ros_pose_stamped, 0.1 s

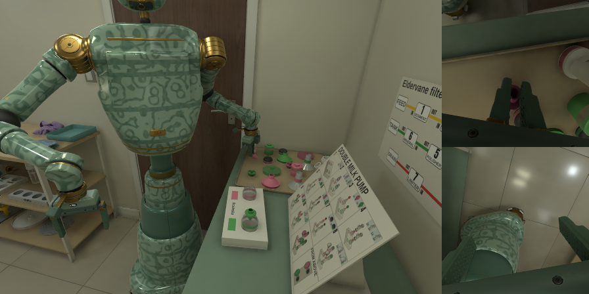R 361 -243 864, 0 0 -100, 0 -100 0, 110. L -23 464 850, -10 11 -99, -64 76 15, 12. Base. Camera 976 12 1366, -88 25 -40, 27 96 0
right_pose: {position: {x: 0.3615, y: -0.2427, z: 0.8637}, orientation: {x: 1.000, y: 0.000, z: 0.000, w: 0.000}}
right_gripper: {position: 0.1100}
left_pose: {position: {x: -0.0228, y: 0.4641, z: 0.8502}, orientation: {x: 0.342, y: -0.937, z: -0.071, w: 0.027}}
left_gripper: {position: 0.0123}
base: {forward: 0.0000, left: 0.0000, turn_left: 0.000}

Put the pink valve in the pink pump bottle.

right_pose: {position: {x: 0.3614, y: -0.2425, z: 0.8637}, orientation: {x: 1.000, y: 0.000, z: 0.000, w: 0.000}}
left_pose: {position: {x: 0.0016, y: 0.4528, z: 0.8644}, orientation: {x: 0.402, y: -0.915, z: 0.020, w: -0.022}}
left_gripper: {position: 0.0095}
